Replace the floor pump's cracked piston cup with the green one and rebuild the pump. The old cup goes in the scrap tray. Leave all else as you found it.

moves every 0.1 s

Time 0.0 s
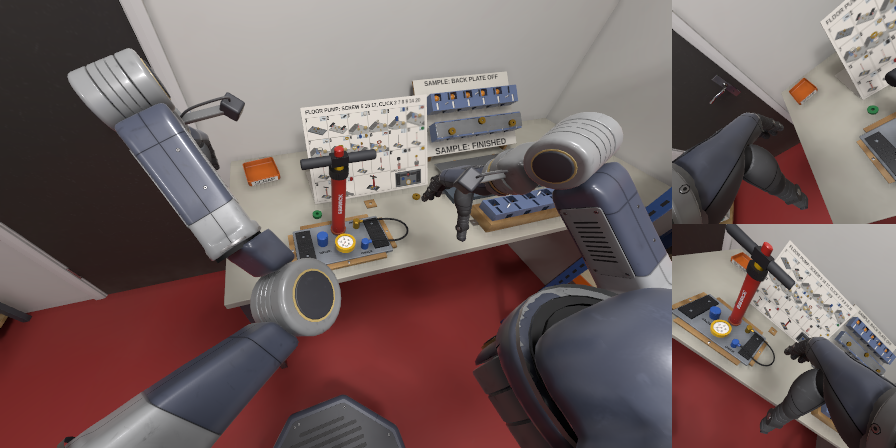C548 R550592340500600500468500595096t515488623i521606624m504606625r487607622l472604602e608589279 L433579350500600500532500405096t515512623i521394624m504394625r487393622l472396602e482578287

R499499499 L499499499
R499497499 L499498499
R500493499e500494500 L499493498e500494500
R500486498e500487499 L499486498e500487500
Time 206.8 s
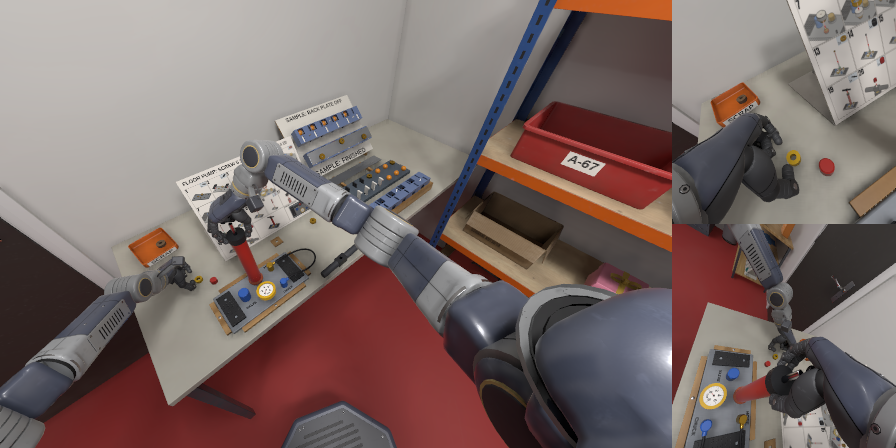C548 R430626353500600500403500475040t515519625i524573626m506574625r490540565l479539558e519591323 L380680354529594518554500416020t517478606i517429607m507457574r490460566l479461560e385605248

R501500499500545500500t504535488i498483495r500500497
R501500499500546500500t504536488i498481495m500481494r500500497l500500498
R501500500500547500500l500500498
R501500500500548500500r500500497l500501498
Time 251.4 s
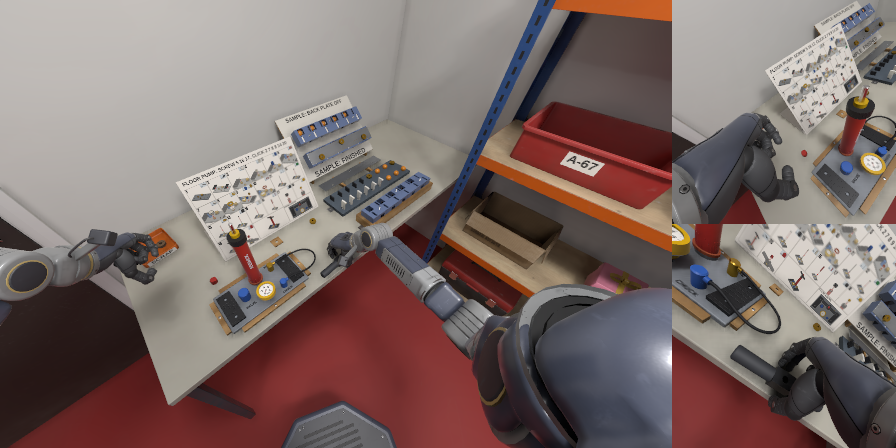C548 R499682374500600500428500569046t515516624i524577625m506577625r490540566l478539560e563625293 L393622329532594512535500406022t517479606i517428607m506456574r490460566l479461559e370582221

L484503484
L492501492
hold
hold
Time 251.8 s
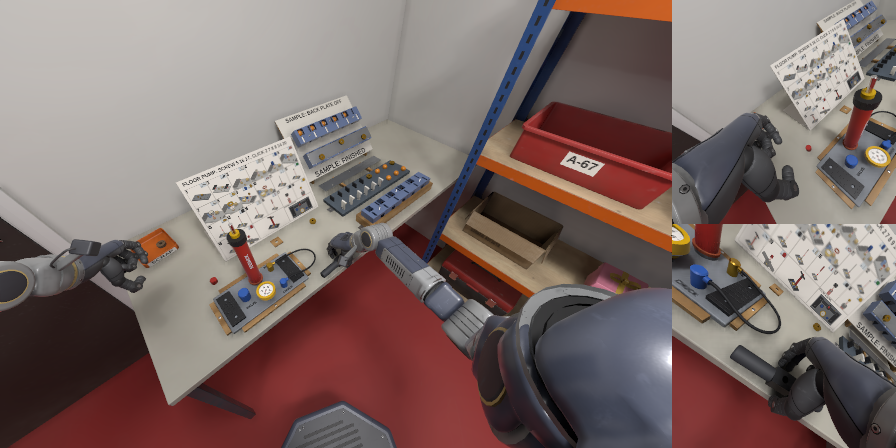C548 R499682374500600500428500569046t515516624i524577625m506577625r490540566l478539560e563625293 L389624325532594512535500406022t517479606i517428607m506456574r490460566l479461559e370583216

hold
hold
Rt500504500i500496500m500496500
Rt500505500i500495500
Ri500495500m500496500
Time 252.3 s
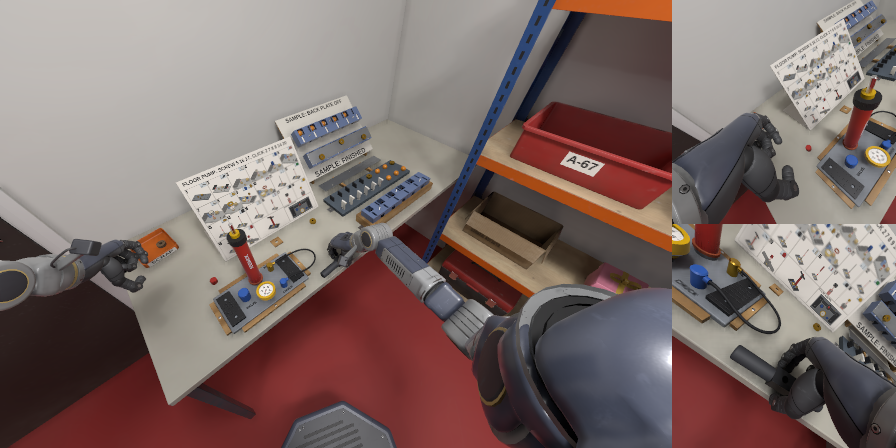C548 R499682374500600500428500569039t515520624i524573625m506574625r490540566l478539560e563625293 L389623325532594512535500406022t517479606i517428607m506456574r490460566l479461559e370582216

Rt500504500i500495500m500496500
Rt500504500i500495500m500496500
Ri500495500m500496500
Rt500504500i500495500m500496500
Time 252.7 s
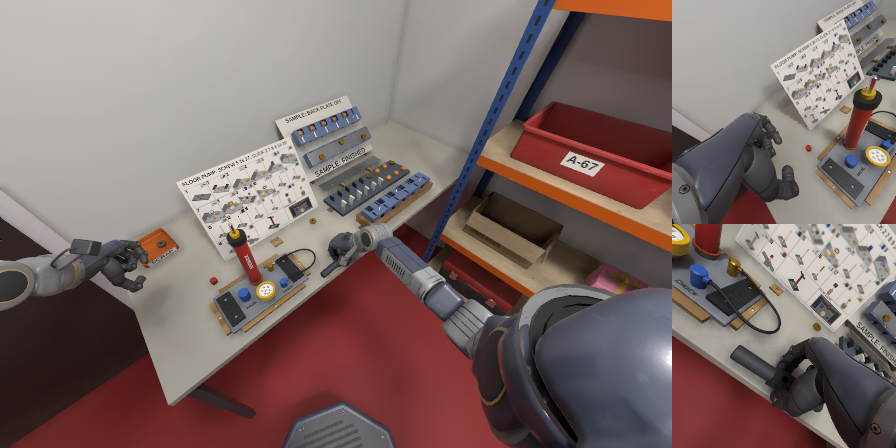C548 R499682374500600500428500569030t515524624i524568625m506569625r490540566l478539560e562625293 L389623325532594512535500406022t517479606i517428607m506456574r490460566l479461559e370582216

Rt500504500i500495500m500496500
Rt500504500i500495500m500496500
Rt500504500i500495500m500496500
Rt500499500i500500499m500496500
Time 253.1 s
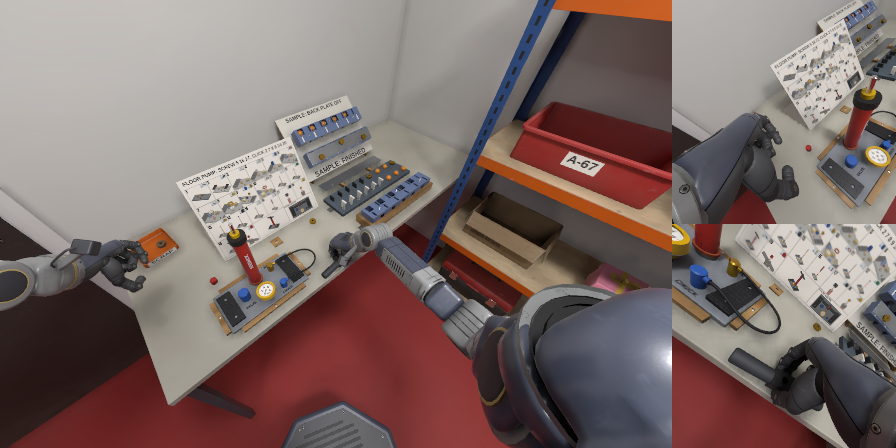C548 R499682374500600500428500569024t515526625i524564626m506565625r490540566l478539560e563625293 L389623325532594512535500406022t517479606i517428607m506456574r490460566l479461559e370582216

Ri500501500m500495500
Rt501512497i499493498m500496498r500500499l501500499
Rt502525492i498487496m500492496r500500497l501500497
R501497500t503534487i498483494m499489494 L501501500
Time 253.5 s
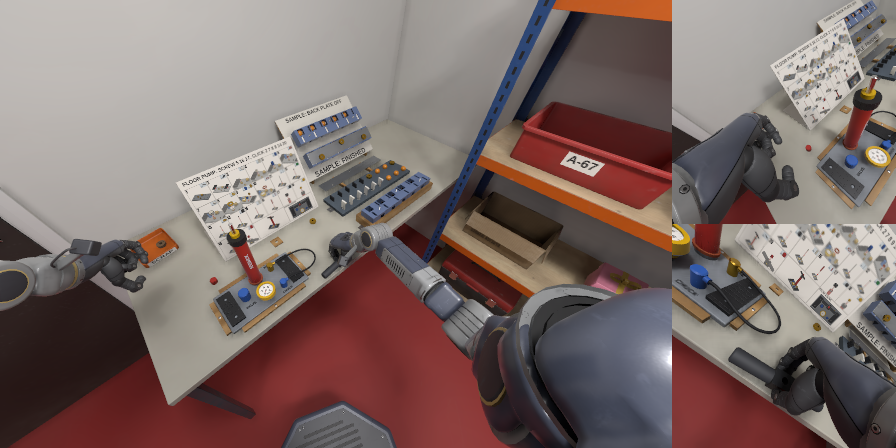C548 R499682374500600500428500569021t515527624i524563625m506564625r490540564l479539558e563625293 L389624325532594512535500406022t517479606i517428607m506456574r490460566l479461559e370582216

R501487500t503532488m499488494r500500497 L501510505
R500475499m499487494r500500497l501500497 L501520512500501500500
R498463499e507493508 L501531518500502500500
R495454498r500500497e507490513 L502540523500503500500
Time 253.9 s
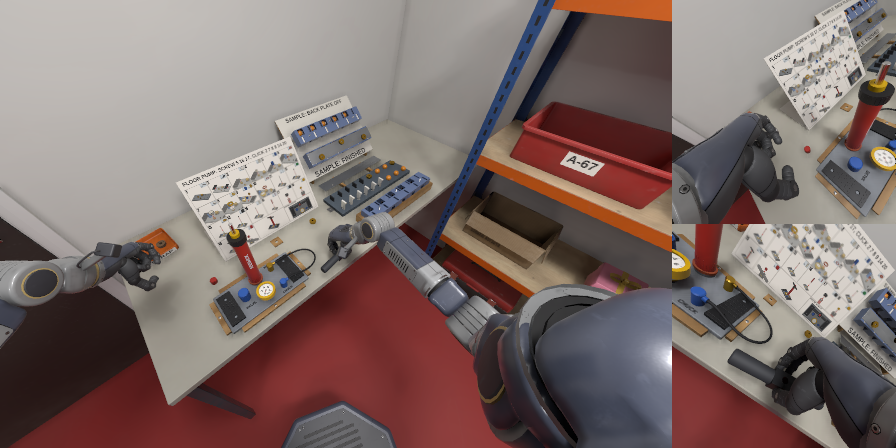C548 R498670374500600500428500569020t514528624i525562625m506564625r491540561l480539555e564624294 L389634331533594511533499406022t517479606i517428607m506456574r490460566l479461559e371587221

R489451497t505530488r500500497l500500498e503490515 L502543525500503501500
R482453495500501500500e498489519 L502543525501503501500
R476456493r499501497l500501498 L501543525501503500500
R471459492500501500500 L501543525500503500500e512516531
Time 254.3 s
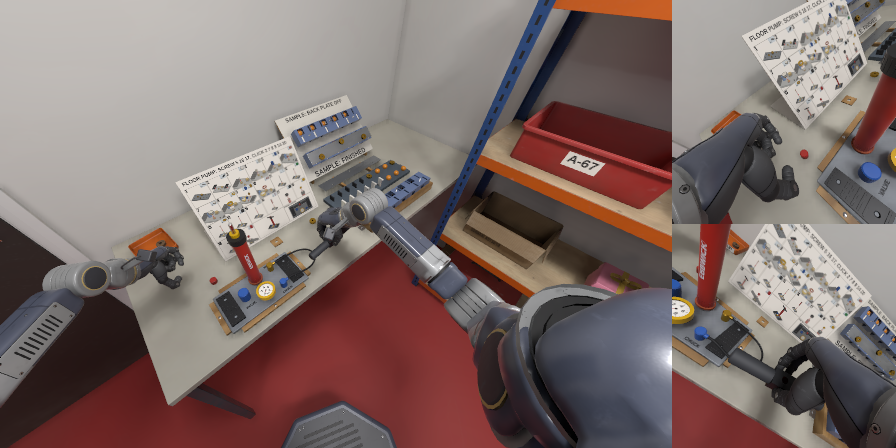C548 R491652372500600501429500570020t515528624i525563625m506564625r491540558l479539553e564619301 L389651341533594509528499404022t517479606i517428607m506456574r490460566l479461559e375595233

R469460491 L502543525501503501500e514515533
R470460491499501500500r500501499l500501499 L502543523501503501500
R470460492 L503541518501502501500
R470460492500501500500 L505537512
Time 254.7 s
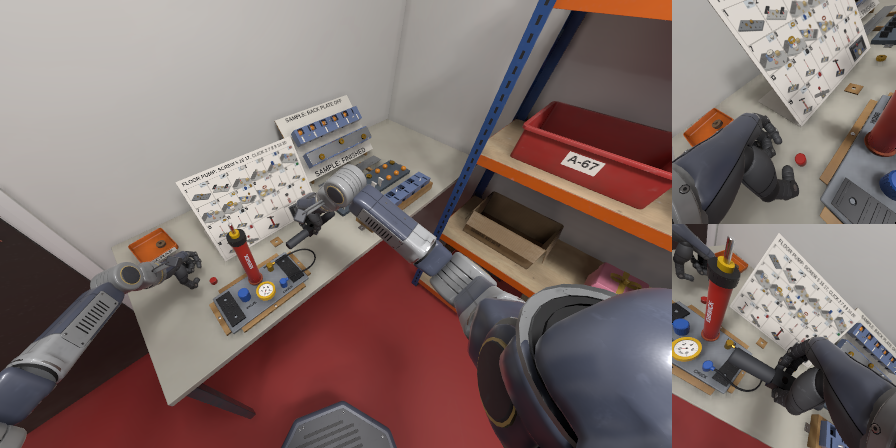C548 R475632368500600500430500571020t515528624i525563625m506564625r490541557l479541551e558612312 L390673352533594508524500403022t517479606i517428607m506456574r490460566l479461559e382603246

R470460491i496483494r500501499l500501499 L505529505
R470460491500501500500e477474524 L504520501
R469460491e475472522 L502509500
R469461491500501500500e472472519 L501501499500500500500
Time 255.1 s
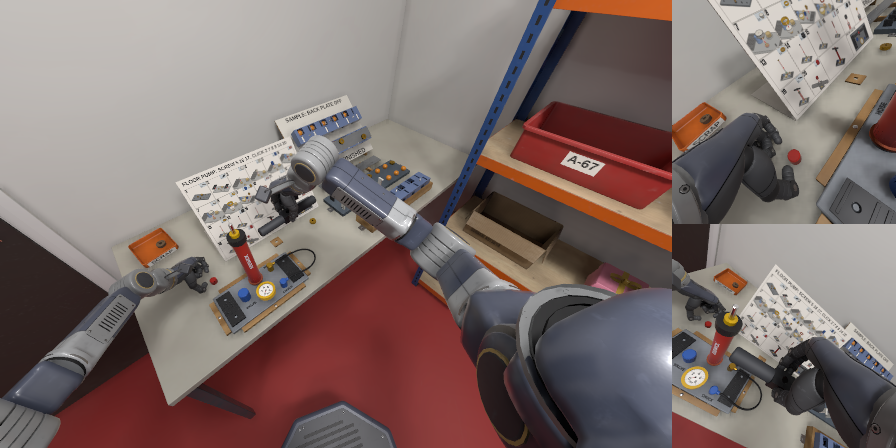C548 R462615364500600500431500572020t515528624i523563626m506564625r490542556l478542551e547601322 L392680353533594508524500403022t517479606i517428607m506456574r490460566l479461559e387607249

R466464491500502501500e468473516 L500499499
R463469491
R459478489500501500500
R456487488
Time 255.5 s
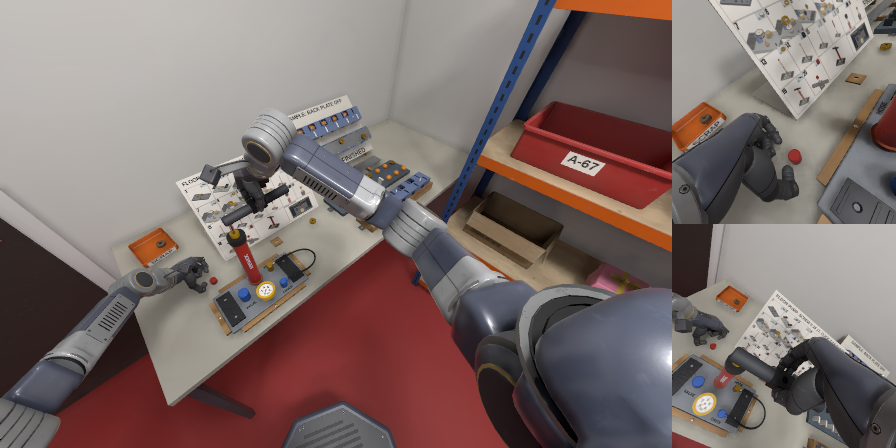C548 R444603360500600499432501574020t515528624i523563626m506564625r490542556l478542551e532590327 L391680353533594508524500403022t517479606i517428607m506456574r490460566l479461559e387607249

R457495488
R462499489
R472501492
R482501495501501501500e486494497
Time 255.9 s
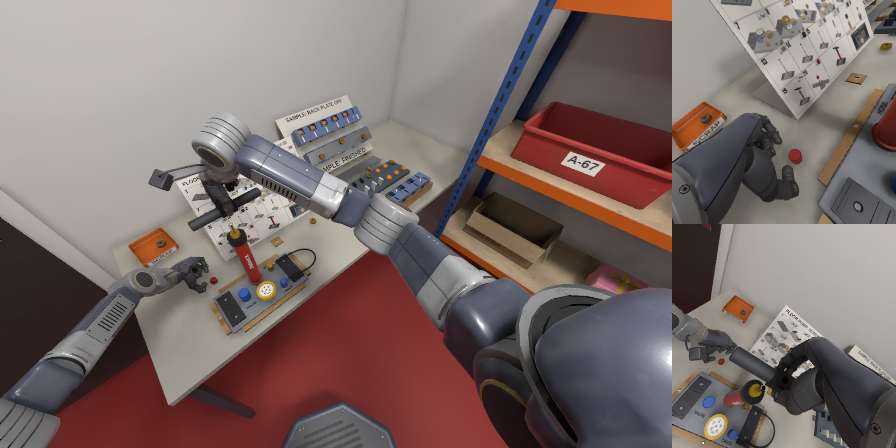C548 R429603356500600499433501574020t515528624i523563626m506564625r490542556l478542551e518585326 L392680353533594508524500403022t517479606i517428607m506456574r490460566l479461559e388607249

R492500497e494495499
hold
hold
hold
hold
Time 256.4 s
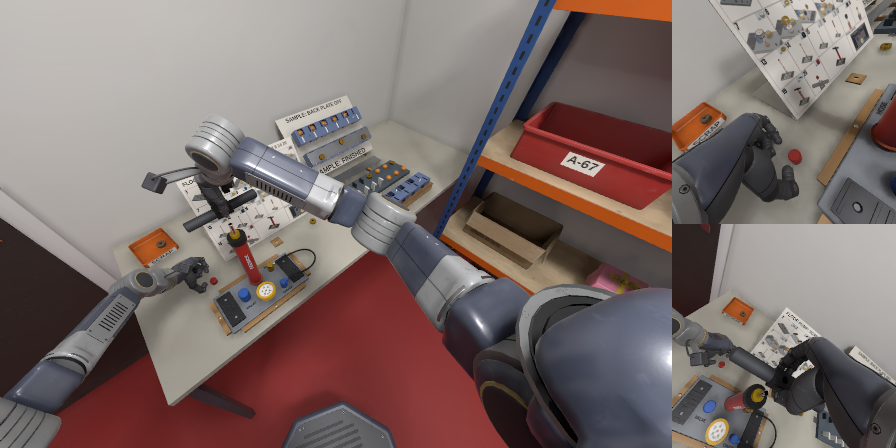C548 R427604356500600500433500574020t515528624i523563626m506564625r490542556l478542551e517584325 L392681353533594508524500403022t517479606i517428607m506456574r490460566l479461559e388607250

Rt503529489r499501500
L502498499
hold
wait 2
R504506496
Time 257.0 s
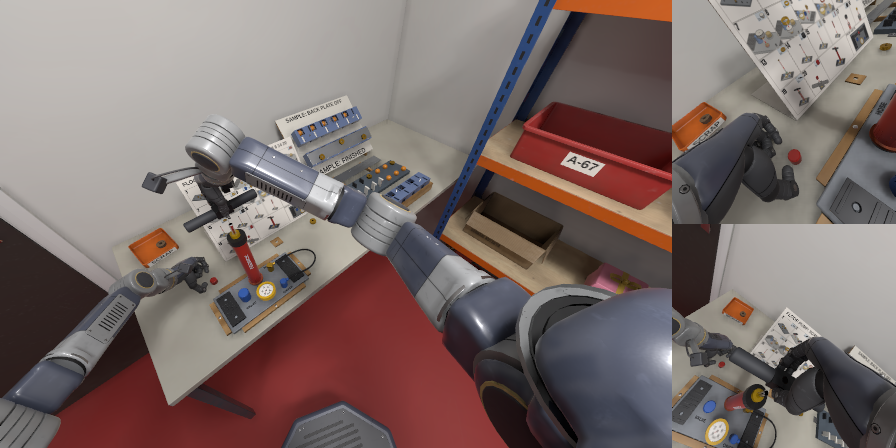C548 R427604356500600500433500574020t515528624i523563626m506564625r490543556l478542551e517584325 L392681353533594508524500403022t517479606i517428607m506456574r490460566l479461559e387607249

R506512493500501500500
R506513493
R505510495500501500500
R504508497
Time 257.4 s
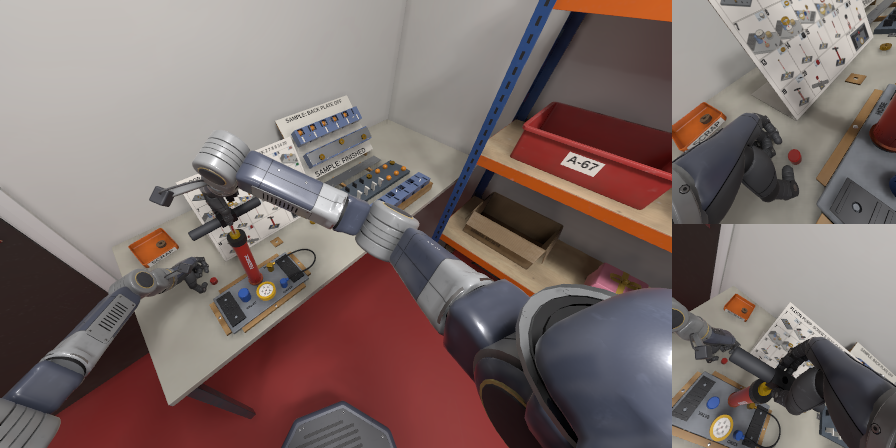C548 R429609354500600500434500575020t515528624i523563626m506564625r490543556l478542551e519589325 L392680353533594508524500403022t517479606i517428607m506456574r490460566l479461559e387607249

R503506498
R502505499
R501505500
hold
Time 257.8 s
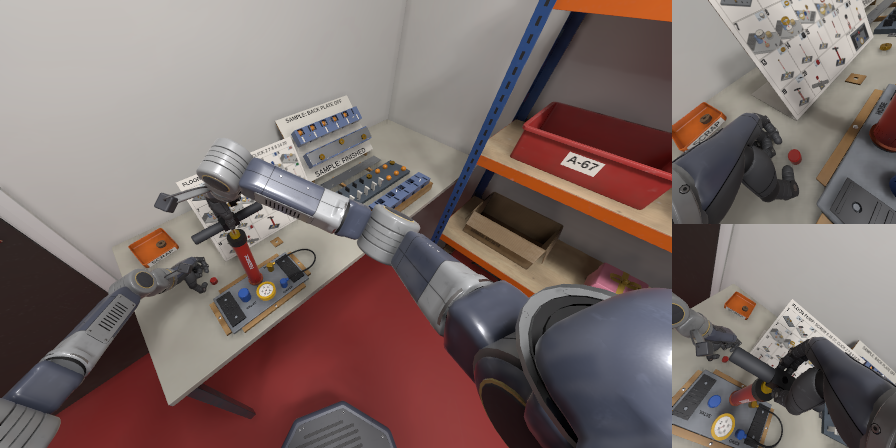C548 R429612354500600500434500575020t515528624i523563626m506564625r490543556l478542551e520590324 L392681353533594508524500403022t517479606i517428607m506456574r490460566l479461559e387607249

hold
hold
R502508499
R502516499
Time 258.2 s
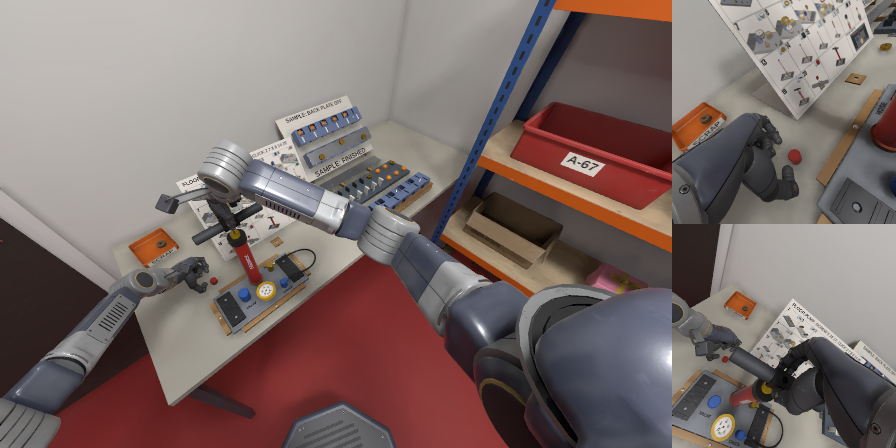C548 R429614354500600500434500575020t515528624i523563626m506564625r490543556l478542551e520591324 L392681353533594508524500403022t517479606i517428607m506456574r490460566l479461559e388607250

R502517499
R501512499
R501506499
hold
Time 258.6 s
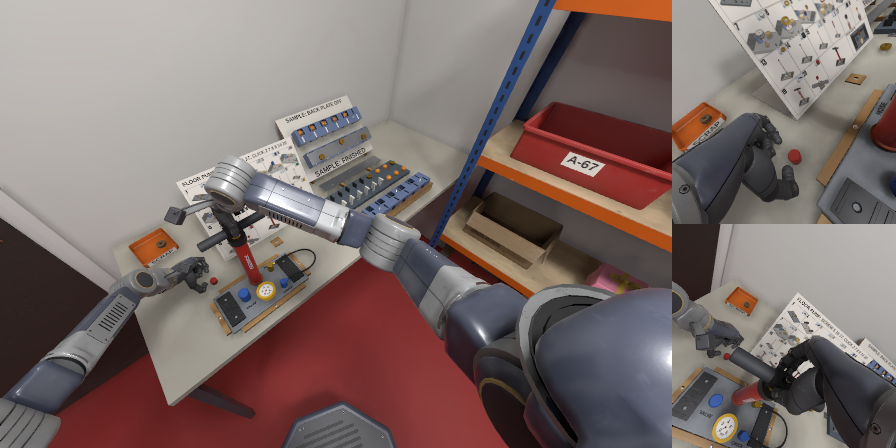C548 R429619354500600500434500575020t515528624i523563626m506564625r490543556l478542551e521594323 L392681353533594508524500403022t517479606i517428607m506456574r490460566l479461559e387607249

hold
Rt502522493i499486495m500490496 L507505501
R502498499t500508498i500495499m500497499 L511511503
Rt500499500i500501500m500501500 L509513502
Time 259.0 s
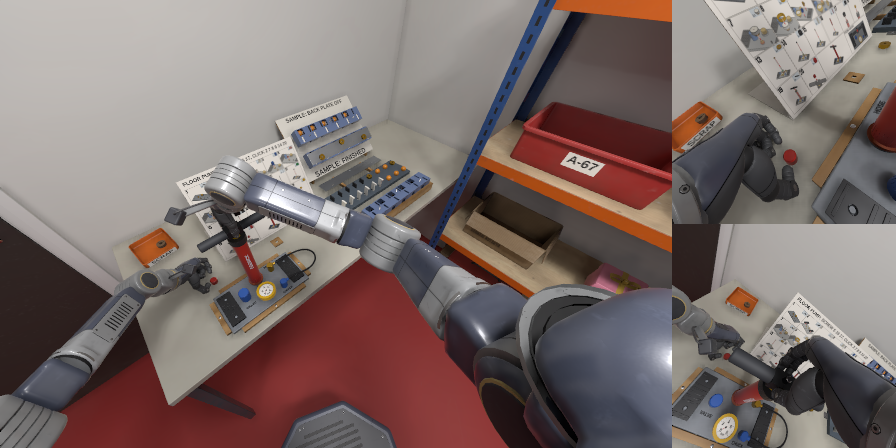C548 R429619353500600500434500575021t515528624i524563625m506564625r490543556l478542551e521594323 L394683354533594508524500403022t517479606i517428607m506456574r490460566l479461559e389608251

R501496500t500498500i499503500m500502500 L505512500
R501486499t500497500i499504500m500503500 L503506499
R502475499t500497500i499504500m500504500 L502501499
R507465501t500490500i500512500m500512500r500499502l500498504e499482508
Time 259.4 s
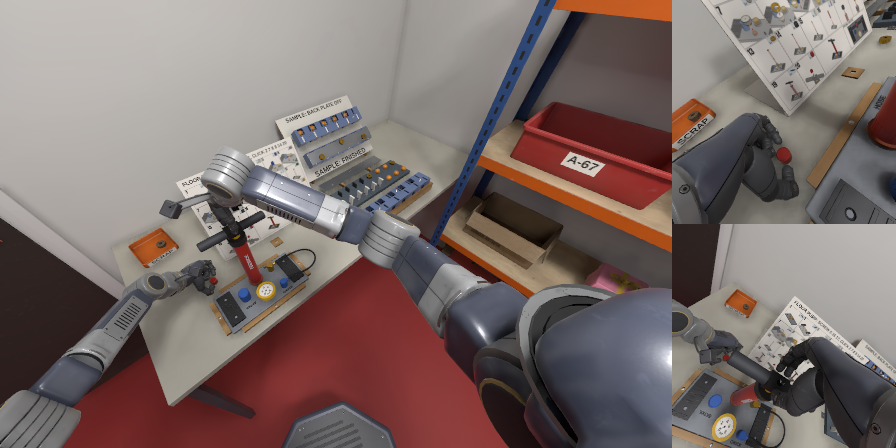C548 R430614354500600500434500575028t515524624i523567626m506567625r489543556l478542551e520592323 L395687354533594508524500403022t517479606i517428607m506456574r490460566l479461559e391610252

R514462505500498500500t501483500i500518500m500519500r500498506l500499503e505480510
R528473512500495500500i501516500m500515500r500499504l501498506e519491509
R541489517500492500500t500491500r500499503e532503507
R547497519500491500500r500500502l500500503
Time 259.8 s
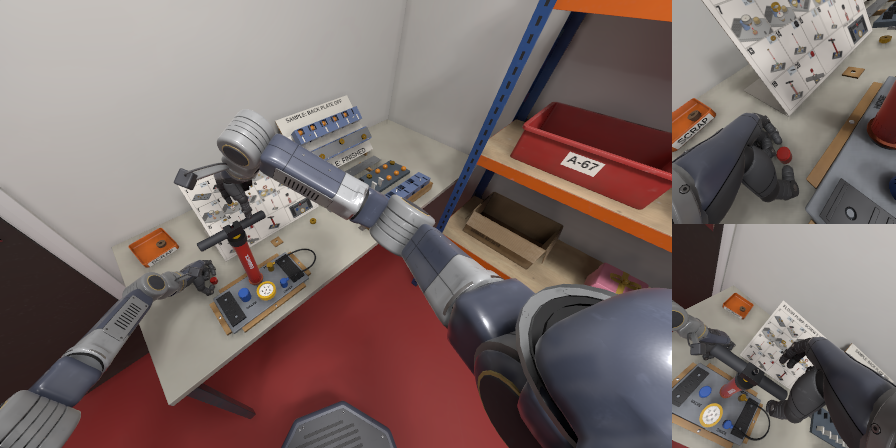C548 R441603359500600500429500571061t515509624i524585626m506585625r490541561l479540556e528588328 L395686354533594508524500403022t517479606i517428607m506456574r490460566l479461559e391610252

R547498520500491500500l500500502
R546498519500491500500r500500502l500500502
R545498518500492500500r500500502l501499502
R541499517499493499500r500500502
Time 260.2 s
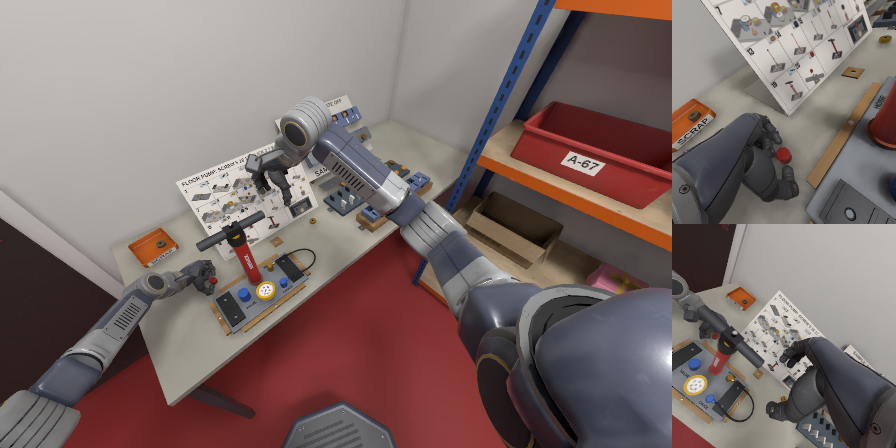C548 R460602367499600501420499560063t515508624i524586626m506585625r490541564l478539559e543592327 L395686354533594508524500403022t517479606i517428607m506456574r490460566l479461559e391610252

R536499515499493499500r500500502e524500498
R528499511500495500500
R519498507500497500500
R510499503500498500500
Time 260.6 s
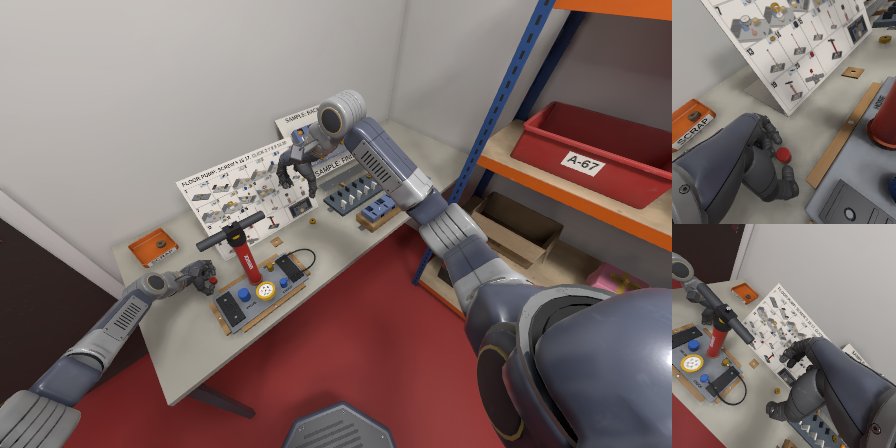C548 R472602373500600500416500554063t515508624i524586626m506585625r490541565l479539559e551592326 L395686354533594508524500403022t517479606i517428607m506456574r490460566l479461559e391610252

hold
hold
hold
hold
Lt500496500i500504500
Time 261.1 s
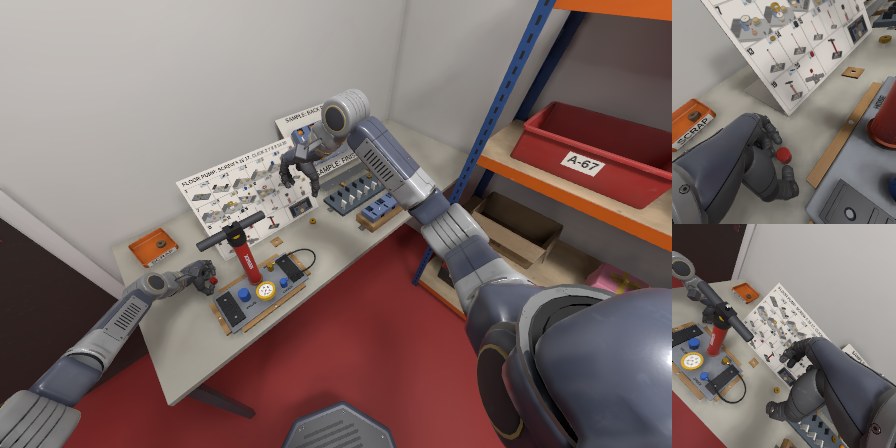C548 R473602373500600500415500553063t515508624i524586626m506585625r490541565l479539559e551592326 L395686354533594508524500403022t517479606i517428607m506456574r490460566l479461559e391610252

Lt501495500
Li501505500
Li500505500
Lt500498500i501505500
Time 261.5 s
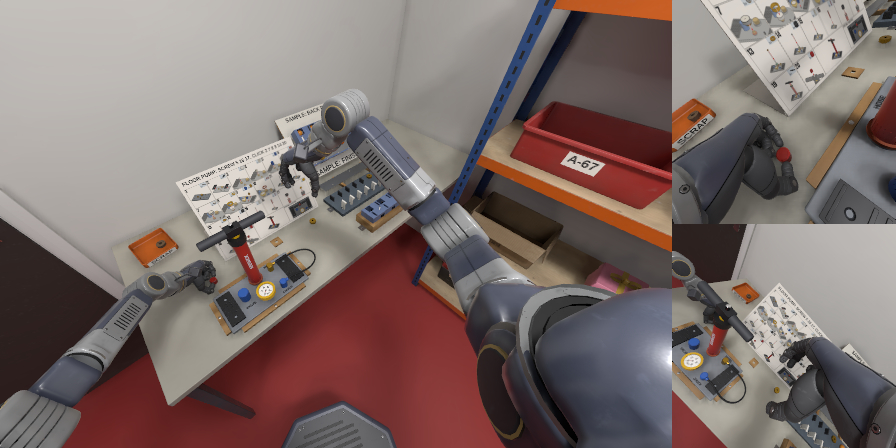C548 R473602373500600500415500553063t515508624i524586626m506585625r490541565l479539559e551592326 L395686354533594508524500403014t518474606i517434607m506457574r490460566l479461559e391610252

Li501505500
Lt500498500i501505500
Lt500497500i500505500
Lt500496500i500502500
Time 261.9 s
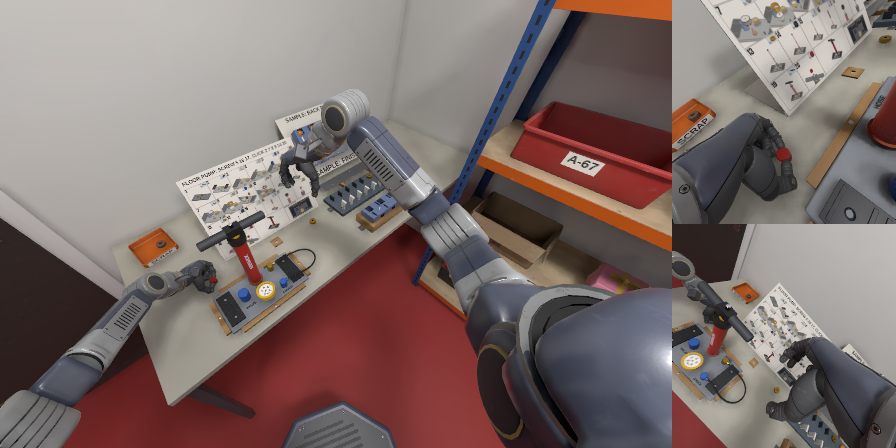C548 R473602373500600500415500553063t515508624i524586626m506585625r490541565l479539559e551592326 L395686354533594508524500403010t517472607i518438608m506457574r490460566l479461559e391610252

Lt501495497i501505497m500500499r500500499l500500499
Lt501488494i502512493m501500497r500500497l500500497
Lt502483491i503517489
L501497499i503516491m500500497r500500497
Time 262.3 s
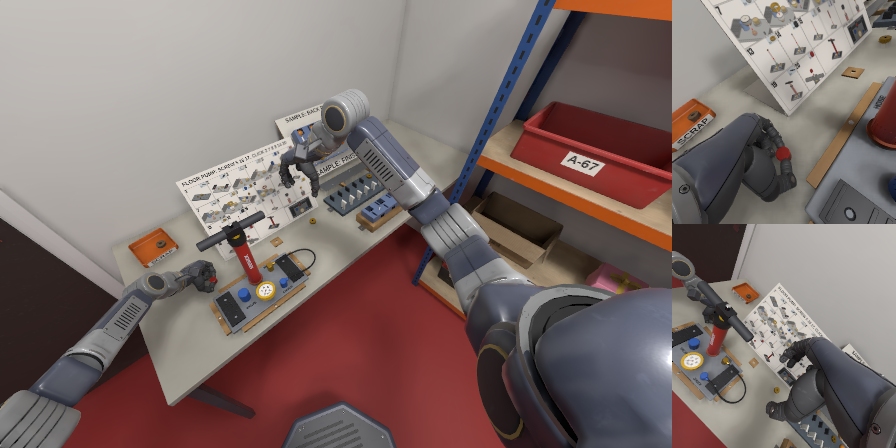C548 R473602373500600500415500553063t515508624i524586626m506585625r490541565l479539559e551592326 L395686354533594508524500403007t518470606i519438607m507457571r490460563l479461557e391610252

L501487499t502482492i504518490m500500497r500500497l501499498e493492499
L500475499t502483492i501518490m500500497l501499498e486486496
L499462499m500500497r500500497l501499498e482482493
L497453497m500500497r500500497l500500498e481480492
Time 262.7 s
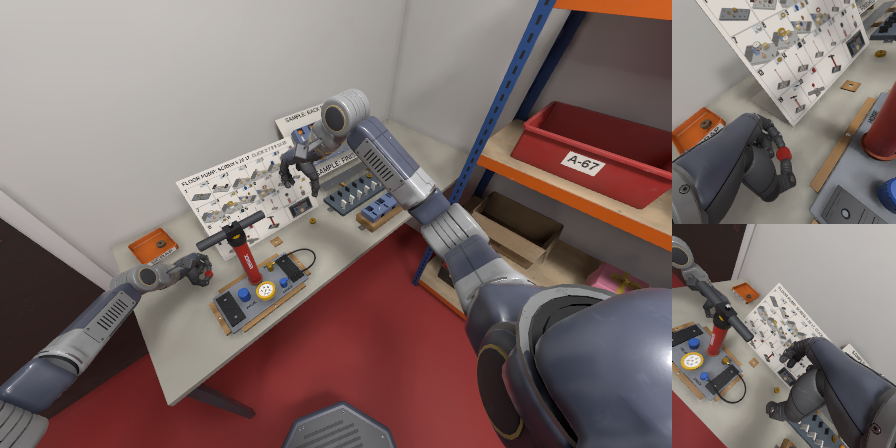C548 R473602373500600500415500553063t515508624i524586626m506585625r490541565l479539559e551592326 L394674354533594508524500403007t517469607i519438608m506456568r490460560l479460554e385604249

L492450496500499500500e482478491
L487452494m500500497r500499497l500500498e483478491
L485453493500498500500e485478491
L485452493e486478491
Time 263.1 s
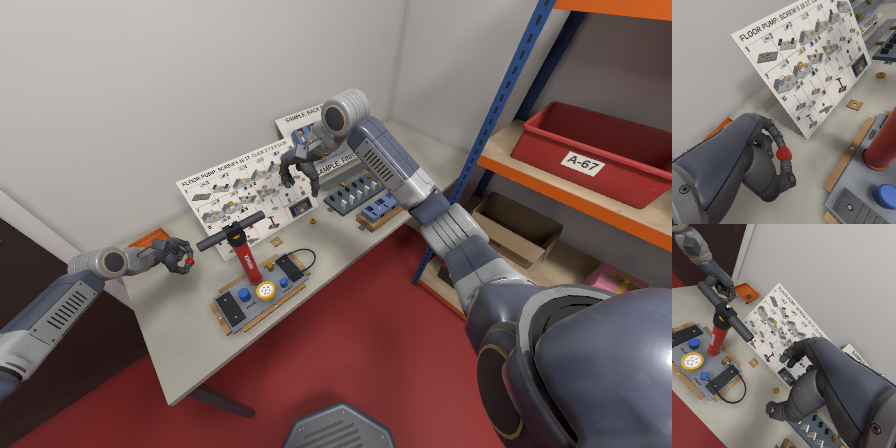C548 R473602373500600500415500553063t515508624i524586626m506585625r490541565l479539559e551592326 L389656352532594509526500403007t517469606i519438608m506456565r491459557l479460552e377595244

L491451493500498499500i502519489m500499498r499499499l500499499e487477492
L498450493500497499500e489477493
L505449494500497500500e490474496
L510450495500498500500r500499499l500499499
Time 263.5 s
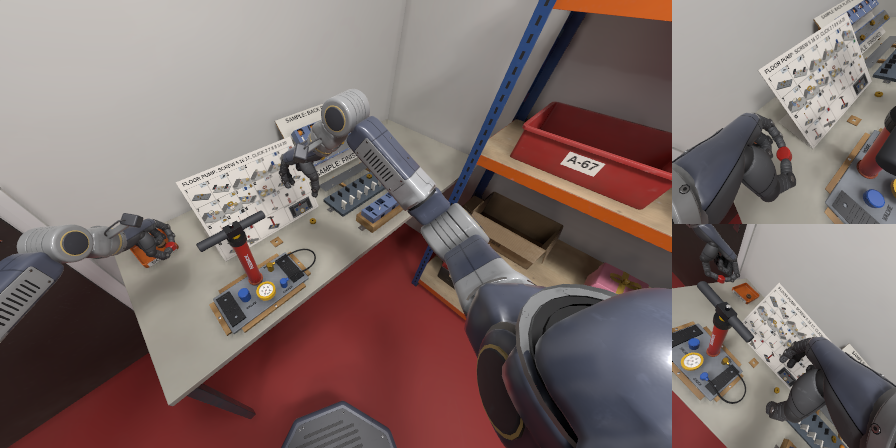C548 R473602373500600500415500553063t515508624i524586626m506585625r490541565l479539559e551592326 L387634349532594511530500405007t517469607i519438609m506455563r490458557l478459552e372584240

L514452496500498500500
L518453497500497500500
L525458498499497500500e496473506
L533465499499498500500e499476513
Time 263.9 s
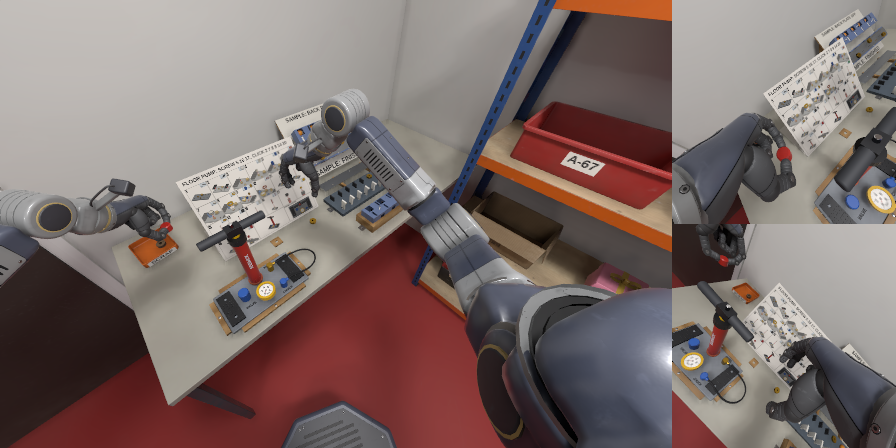C548 R473602373500600500415500553063t515508624i524586626m506585625r490541565l479539559e551592326 L397612348532594512535500406007t517469607i519438609m506455563r490457556l478458551e369573240

L542481502e502485517
L547497504e505495521
L545506505e507501523
L540509504e507502521
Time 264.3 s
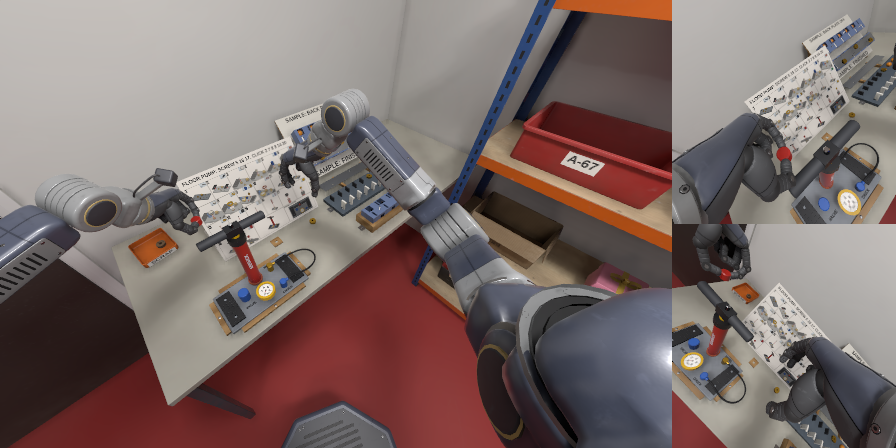C548 R473602373500600500415500553063t515508624i524586626m506585625r490541565l479539559e551592326 L415611350532594512535500406007t517469607i519438609m506455563r490457556l478458551e371569248

L530508502e507502518
L521504501e505503512
L511502500e503502507
Le501500503
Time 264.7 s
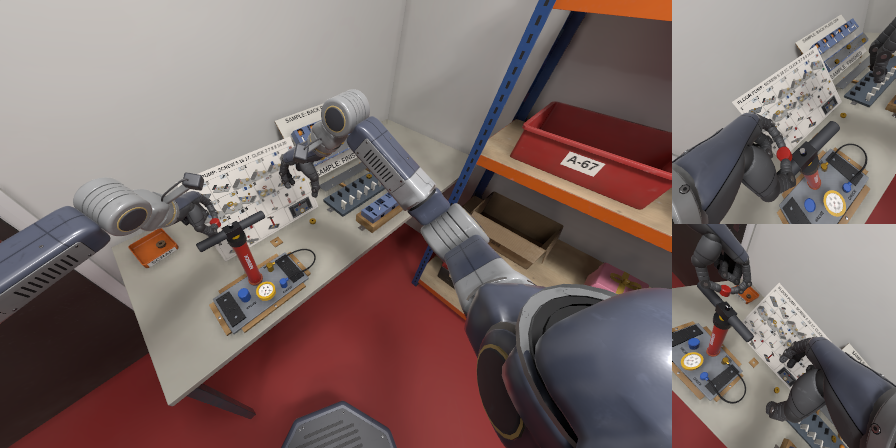C548 R473602373500600500415500553063t515508624i524586626m506585625r490541565l479539559e551592326 L423613351532594512535500406007t517469607i519438609m506455563r490457556l478458551e373570253

hold
hold
hold
hold
L507500502
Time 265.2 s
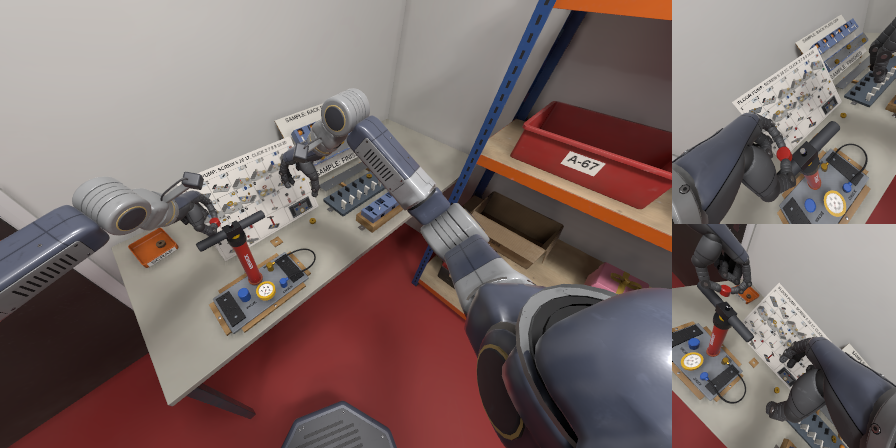C548 R473601373500600500415500553063t515508624i524586626m506585625r490541565l479539559e551592326 L423613351532594512535500406007t517469607i519438609m506455563r490457556l478458551e373570253

L513500504
L515501505
L514501504
L510502502
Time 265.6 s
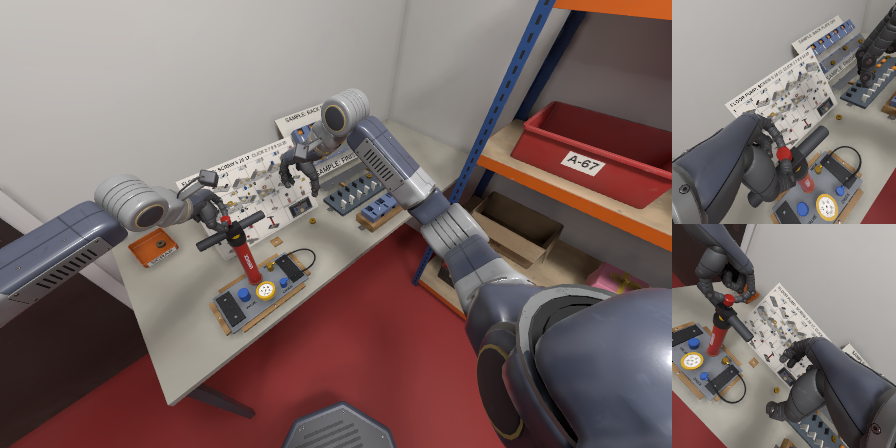C548 R473602373500600500415500553063t515508624i524586626m506585625r490541565l479539559e551592326 L429613353532594512535500406007t517469607i519438609m506455563r490457556l478458551e375570258

L505503501
L502504500
L501504499t504483491i503519488
hold
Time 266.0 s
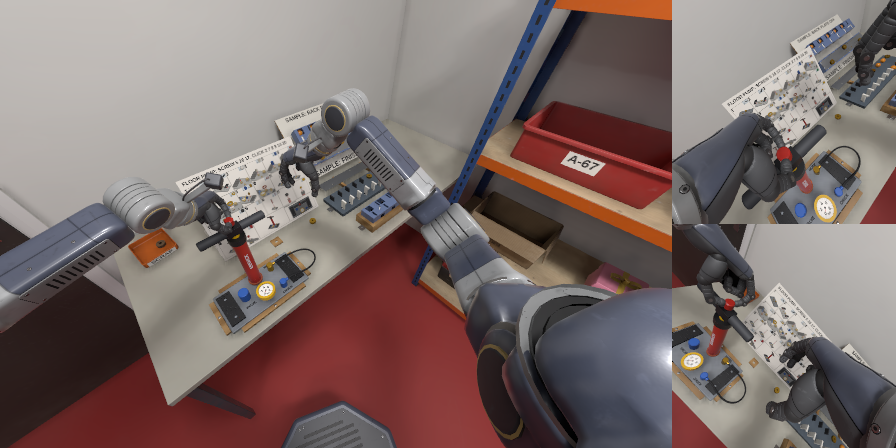C548 R473602373500600500415500553063t515508624i524586626m506585625r490541565l479539559e551592326 L430615354532594512535500406008t518469607i518438608m506455563r490457556l478458551e376571259

hold
hold
L500504498e500500500
L500509498e500503499
